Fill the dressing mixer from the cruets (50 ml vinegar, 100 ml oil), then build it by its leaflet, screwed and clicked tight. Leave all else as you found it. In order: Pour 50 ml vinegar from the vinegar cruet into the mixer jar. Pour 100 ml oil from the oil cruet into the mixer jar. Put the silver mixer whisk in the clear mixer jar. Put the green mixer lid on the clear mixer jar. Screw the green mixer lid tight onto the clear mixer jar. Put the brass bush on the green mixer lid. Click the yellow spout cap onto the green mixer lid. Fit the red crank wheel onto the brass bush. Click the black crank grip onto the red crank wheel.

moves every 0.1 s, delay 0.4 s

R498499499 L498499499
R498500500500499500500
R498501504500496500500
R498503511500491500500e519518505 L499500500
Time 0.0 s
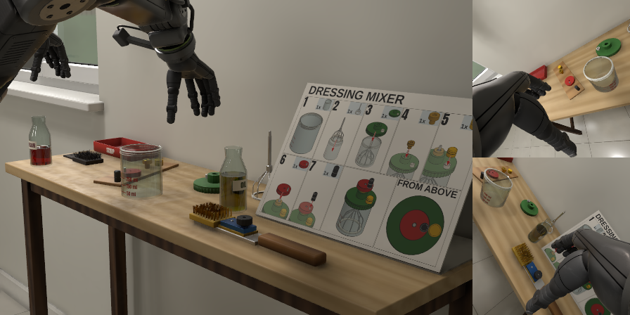C512 R477539522500600500543500590080t513490603i518589604m503590605r489590602l476588586e447487429 L400528589500600500458500409081t513510603i518411604m503410605r489410602l476412586e315469573

R496506520500484500500e531532510 L499500500
R494508528501478501500e541546517
R491510535502472501500e545554525
R487510539503469500500e544559532
R483509541504468500500e540561540
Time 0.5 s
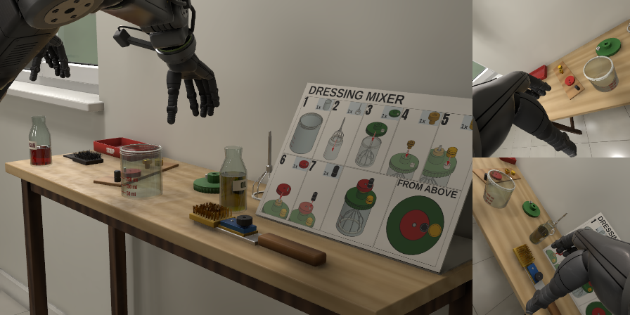C512 R476539523499600500539500592080t513490603i518589604m503590605r489590602l476588586e449489430 L400528589500600500458500409081t513510603i518411604m503410605r489410602l476412586e315469573

R480507540505469499500
R480505536506472499500
R482503530506477500500
R486501521504483500500
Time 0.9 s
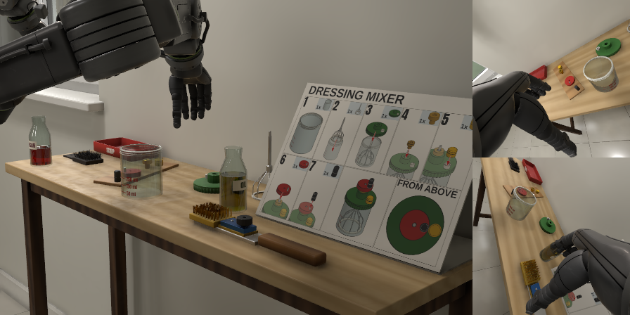C512 R473543536498600501504499600080t513490603i518589604m503590605r489590602l476588586e467512441 L400528589500600500458500409081t513510603i518411604m503410605r489410602l476412586e315469573

R491500511
hold
hold
hold
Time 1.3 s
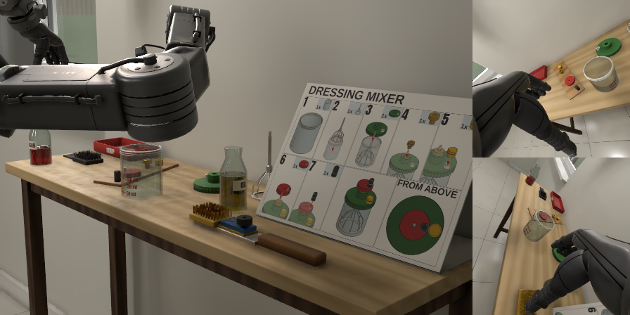C512 R467545549497600507471493596080t513490603i518589604m503590605r489590602l476588586e474527455 L400528589500600500458500409081t513510603i518411604m503410605r489410602l476412586e315469573

hold
hold
hold
R498499499
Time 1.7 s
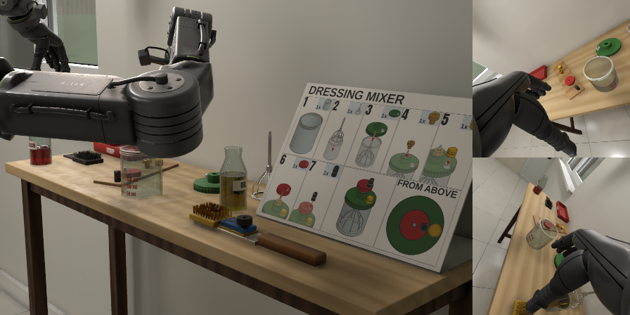C512 R466546551497600508466492594080t513490603i518589604m503590605r489590602l476588586e475529457 L400528589500600500458500409081t513510603i518411604m503410605r489410602l476412586e315469573

R497498499
hold
hold
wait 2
L499500498499501500500
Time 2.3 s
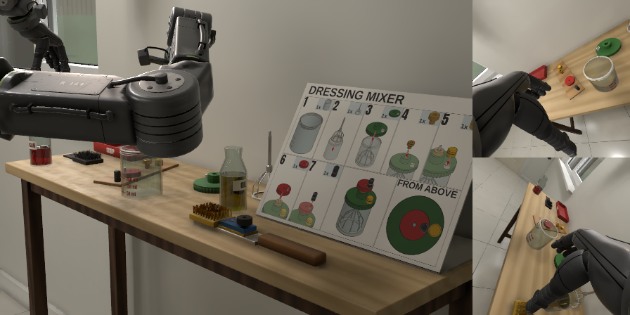C512 R466545551497600508466492594080t513490603i518589604m503590605r489590602l476588586e475529457 L400528589500600500458500409081t513510603i518411604m503410605r489410602l476412586e315469573

L499502496496504500500e497508509
L498504493493509499500e492516518
L497506491489514498500e486526527
L494506491486518497500e481537534
L490505493484521495500e474548538
L484503499483523491500e467559539
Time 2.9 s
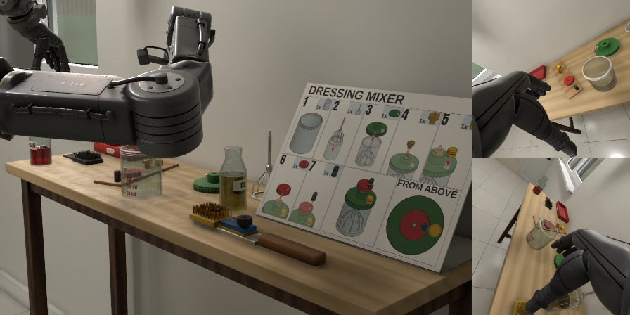C512 R466545551497600508466492594080t513490603i518589604m503590605r489590602l476588586e475529457 L400529588500600497455497411081t513510603i518411604m503410605r489410602l476412586e314471576

L476501508484524488500e459569536
L467501519486523485500e452574528
L456504531490520483500e445578518
L444508540495517482500e438576505
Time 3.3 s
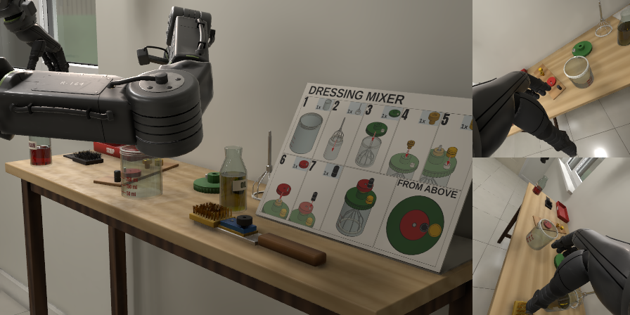C512 R465545551497600508466492594080t513490603i518589604m503590605r489590602l476588586e475529457 L399531585501599483439487422081t513510603i518411604m503410605r489410602l476412586e308481585

Re500498500 L433514546501512483500e434572492
Re500498499 L423519548506509486500e433563480
L416523546511506490500e435552470
L413524540515504495500e438536463
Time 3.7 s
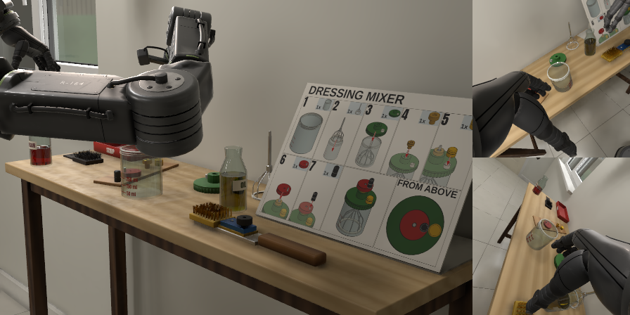C512 R465545551497600508466492594080t513490603i518589604m503590605r489590602l476588586e475529457 L390531589510593466418488444081t513510603i518411604m503410605r489410602l476412586e292505595

R499500499 L414522533517502500500e443521459
L419519525518502505500e450508459
L428514518518503508500e460498463
L438509512517504510500e469494468
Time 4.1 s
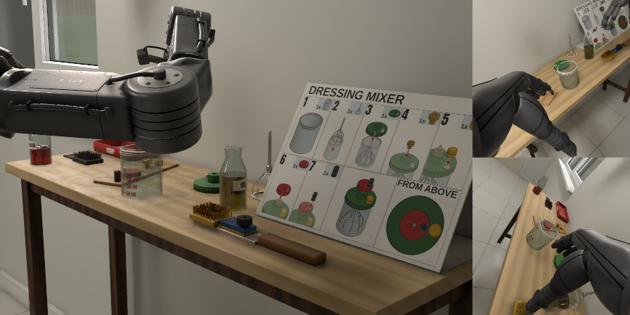C512 R465545551497600508466492594080t513490603i518589604m503590605r489590602l476588586e474528456 L365537606522592468411506455081t513510603i518411604m503410605r489410602l476412586e269528590

L451504507514504510500e476490474
L463502504511504509500e484490481
L476500502507503507500
L487500501504502504500
